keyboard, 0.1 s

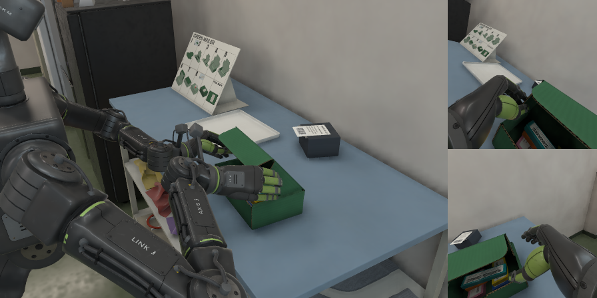R 58 515 782, 31 62 72, 95 -16 -26, 83, tips 15 -2 124, 21 96 126, 4 95 125, -12 97 121, -28 97 106. L -4 557 1018, 91 40 8, -1 21 -98, 0, tips 16 -39 125, 22 -56 126, 4 -51 124, -12 -47 121, -27 -51 109. Base. Camera 1437, -2 48 88, 100 3 0

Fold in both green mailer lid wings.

R> a1 r7 w1 k2 q3 j2 x9 thumb 0 1 0 index 0 -1 0 middle 0 -1 0 ring 0 -1 0 little 0 -1 1
